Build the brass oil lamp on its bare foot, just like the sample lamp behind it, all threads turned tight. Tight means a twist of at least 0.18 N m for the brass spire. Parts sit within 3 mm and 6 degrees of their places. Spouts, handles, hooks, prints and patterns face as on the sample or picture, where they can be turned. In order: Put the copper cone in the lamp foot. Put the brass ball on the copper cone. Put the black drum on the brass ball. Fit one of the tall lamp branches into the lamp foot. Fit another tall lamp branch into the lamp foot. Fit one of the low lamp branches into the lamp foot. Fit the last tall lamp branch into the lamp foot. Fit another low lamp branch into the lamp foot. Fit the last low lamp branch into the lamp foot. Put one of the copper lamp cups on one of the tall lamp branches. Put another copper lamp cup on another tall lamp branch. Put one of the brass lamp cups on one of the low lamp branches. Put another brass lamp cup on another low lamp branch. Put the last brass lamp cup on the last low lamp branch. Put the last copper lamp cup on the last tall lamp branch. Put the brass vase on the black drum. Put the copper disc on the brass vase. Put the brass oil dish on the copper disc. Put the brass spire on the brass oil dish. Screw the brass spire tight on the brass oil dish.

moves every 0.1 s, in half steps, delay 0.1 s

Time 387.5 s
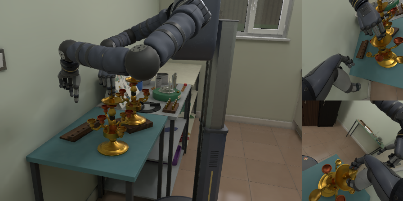C519 R456591532503600500526499403030t515525624i524570626m507570625r490543556l478542551e466536628 L426583488500600500539500408058t515490625i523417626m506417625r490460566l478461559e495534416

R500498498500400500500
R500498498500400500500
R500500498500402498500m499499500
R500500498500402500500r500500503l500498502e469476404
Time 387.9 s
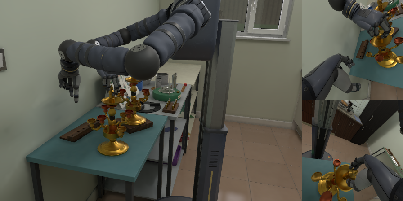C519 R456590531503600502588498453030t515525624i524570626m507570625r490543556l478542551e460535611 L426583488500600500539500408058t515490625i523417626m506417625r490460566l478461559e495534416

R502500498500400500500i499500500r500499504l501497503e473466406
R500500500500400502500r500498507l501498505
R500500498500402502500m500501500
R502500498502404500500t500503500i500495500m501496500r500499506l500500505e493468426
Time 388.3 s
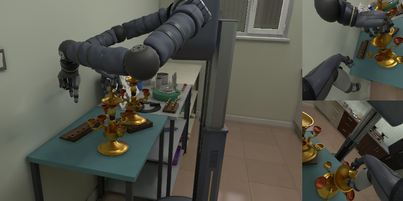C519 R456590531501600503599498516030t515524624i524570626m506569625r490541562l479539555e456529592 L426583488500600500539500408058t515490625i523417626m506417625r490460566l478461559e495534416

R502500500502416500500t500504500i500494500m500495500
R500500500500434500500t500504500i500495500m500495500r500500502
R500500500500462500500t500505499i500496499m500498499
R500500502t501518495i499490497m500493497r500500497l500501498
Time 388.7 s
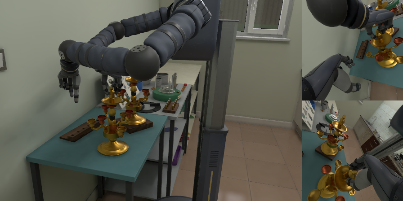C519 R456590531500600503575498566025t515526624i524566626m506566626r490540566l478539559e455525583 L426583488500600500539500408058t515490625i523417626m506417625r490460566l478461559e495534416

R500500502500498502500t502528490i498485495m500488494l501500497
Ri498487495r500500497l501501497
R500498502500500500500i498486495m499487495r500500497l501501498
R500498502500504500500t503525492i498487496m499488496r500500497l501501498e498494500
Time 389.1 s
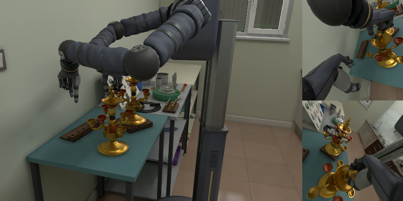C519 R456591531499600503573499568022t515528624i524565625m506565625r490540563l479540556e455525583 L426583488500600500539500408058t515490625i523417626m506417625r490460566l478461559e495534416

R500498502500526500500t503524492r500500497l500500498e498498512
R500500502500554500500t503523493i498488497m500489496r500500497l500500498
R500500502500578500500t503520494i498490497m500490496l500500498
R500500502500590500500t502518495i498491497m500492497r500501497l500501498e503520564
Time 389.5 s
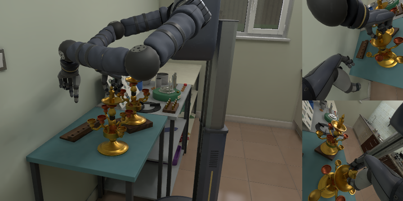C519 R456591531500600504589498546022t514528624i525564626m506565625r490540559l479540554e455527589 L426583488500600500539500408058t515490625i523417626m506417625r490460566l478461559e495534416

R500500502498596500500t502516495l500501498
R498500502498598500500t503515496i498492498m500493498e509514588
R500500502500600500500r499501499l500501499
R500500502500600500500t503516495m500492497
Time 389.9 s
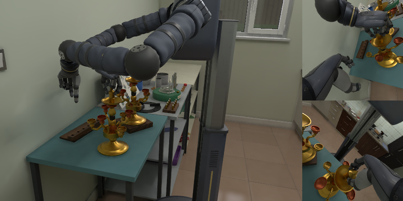C519 R456591531502600503595499468022t514528624i524565626m506566625r490541557l478541551e457530606 L426583488500600500539500408058t515490625i523417626m506417625r490460566l478461559e495534416

R500500504498600500500e527508596
R500500504498598500500t503516496r500502499
R500500504500598500500
R500500504500598502500t503517496i498490497m500491497
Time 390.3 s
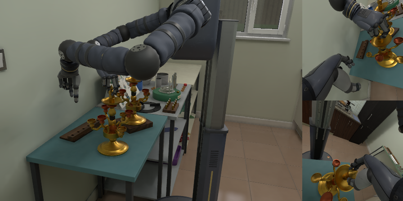C519 R456591531504600501557499418022t515528624i524565626m506566625r490543556l478542551e463531625 L426583488500600500539500408058t515490625i523417626m506417625r490460566l478461559e495534416

R502500502500594502500
R502500502498588502500t502515496e541538546
R502500502498588500500e562588529
R502500502500592500500t502513496i499491497m500493497e562594511
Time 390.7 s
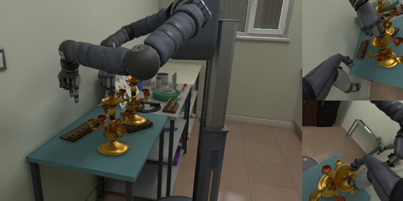C519 R456591531503600498493499400022t515528624i524565626m506566625r490543556l478542551e472539634 L426583488500600500539500408058t515490625i523417626m506417625r490460566l478461559e495534416

R502502502502596502500
R502502502502598502500t502511497i499492498m500493498
R502500502500592502500t501505499i499496499m500496499
R502500502500578502500t500500501i499500500m500500501
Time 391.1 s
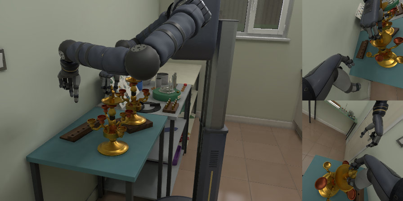C519 R457591531502600496425499434023t515528624i525566626m506567625r490543556l478542551e481555630 L426583488500600500539500408058t515490625i523417626m506417625r490460566l478461559e495534416

R502500502500536502500t500499500i499502500m500501500
R500500502502480502500t500498500i500503500m500503500
R500502502502436500500t500497500i500503500m500503500
R500500502500414500500t500497500m500503500
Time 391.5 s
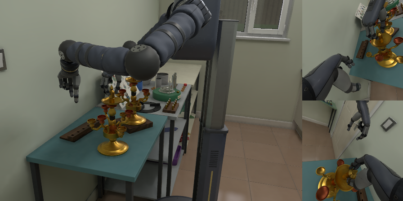C519 R457591531501600497428499431029t515525625i524569626m506570626r490543556l478542551e480554630 L426583488500600500539500408058t515490625i523417626m506417625r490460566l478461559e495534416

R498498500500406500500m500501500
R498498498500406500500i500501500
R498498496498408500500e454432499
R498498498498408500500r500499502l500499501
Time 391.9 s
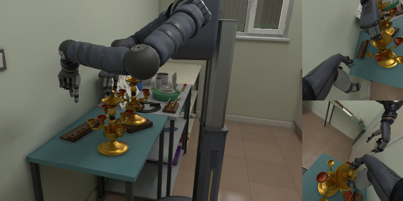C519 R457591532503600499479500402032t515524625i524571626m506571626r490543556l478542551e472540634 L426583489500600500539500408058t515490625i523417626m506417625r490460566l478461559e495534416

R498498500498408498500r500498504l500498504
R500498500498406498500i500499500r500497505l501497504
R500498498500402500500r500499506l501499505
R500498496500400500500m500499500
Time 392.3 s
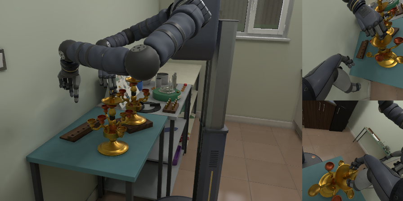C519 R456591532503600500546499411032t515524625i524571626m506571626r490541560l478539555e464536624 L426583489500600500539500408058t515490625i523417626m506417625r490460566l478461559e495534416

R500498496500400500500r500501503l500500503
R500500498500400500500r500500502e469484410
R502500498500402500500e471472410
R502500500500402500500r500499501l501500501e475468408
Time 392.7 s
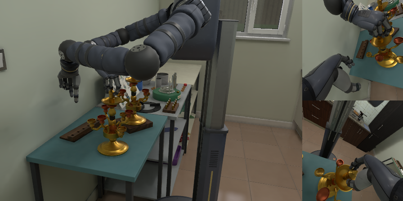C519 R456591531502600502597498474031t515524625i524570626m506570626r490541565l478539558e458532605 L426583488500600500539500408058t515490625i523417626m506417625r490460566l478461559e495534416

R500500500500402500500r500499501
R500500498500402500500
R502500498502406502500t500506500i500493500m500494500r500500501e495476428
R502500500502418502500
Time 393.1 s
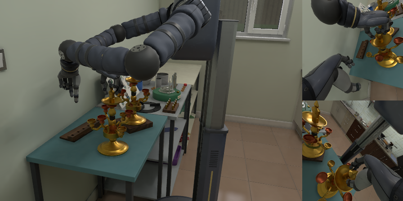C519 R456591531500600503590498544028t515525625i524568626m506568626r490540566l479539559e455527588 L426583488500600500539500408058t515490625i523417626m506417625r490460566l478461559e495534416

R500500500500446500500t500506499m500495499
R500502502500498500500t500506498i499496498m500497498r500500499
R498502502500548500500t500513496i498493497m500494497r500500497l500500498e496492524
R498500502500582500500t501517495i498491497m499492496e493492546
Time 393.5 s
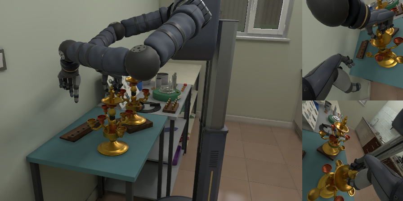C519 R456591531500600504587498550023t514527624i524565625m507566625r490540565l479539559e455526586 L426583488500600500539500408058t515490625i523417626m506417625r490460566l478461559e495534416

R500500502500596500500t503521494i498490497m499490496r500500497l501500497
R500500502498602500500t504524492i498488496m499488495r500500497
R500500502498602500500m500488495r500500497l501501498
R500498502500602500500r500500497l500500498
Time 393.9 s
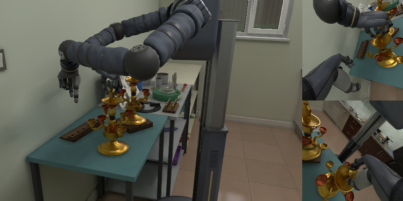C519 R456591531502600503599498489022t514528624i524565625m506566625r490540562l479539556e456529603 L426583488500600500539500408058t515490625i523417626m506417625r490460566l478461559e495534416

R500498502500602500500t503523492r500500497l500500498
R500500502500602500500t503522493l500500498e529506598
R500500502500600500500t503521493i498489497m500489496r500501498l500501498
R500500502498596502500
